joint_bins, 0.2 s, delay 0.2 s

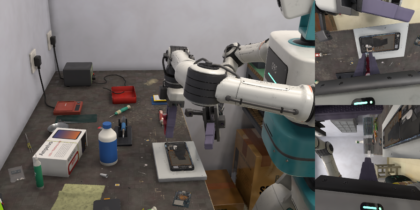R joints 51 64 -96 126 18 21 -52, 311 -3 87, 15 99 -6, -16 -3 -99, 0. L joints 97 -4 -96 79 94 -85 93, 433 -93 76, 8 1 -100, -17 98 0, 11. Torso joints 276. Base. Camera 432 973 646, 3 -91 -41, -100 -4 1

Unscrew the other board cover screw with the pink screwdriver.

128 128 128 128 128 128 128 0 124 133 132 130 129 129 36 0 128 128 128 128
